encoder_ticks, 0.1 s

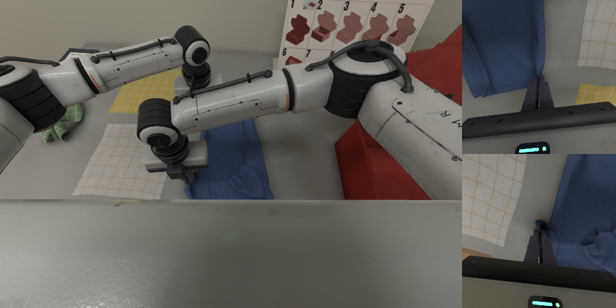R joints 80 -8 -102 90 79 -79 95, 317 118 18, 0 1 -100, 10 -100 -1, 4. L joints 73 19 -85 75 72 -84 62, 534 87 16, 5 1 -100, -10 100 0, 4. Torso joints 345. Base. Head 0 62. Camera 134 0 515, 47 0 -88, 0 -100 0
2957,1957,892,3074,2952,1145,3124,4,2880,2259,1079,2897,2865,1092,2753,4,345,0,0,2048,2049,2754

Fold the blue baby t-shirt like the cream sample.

2966,1985,910,3109,2956,1150,3127,6,2889,2246,1074,2891,2862,1075,2761,4,346,0,0,2048,2048,2753
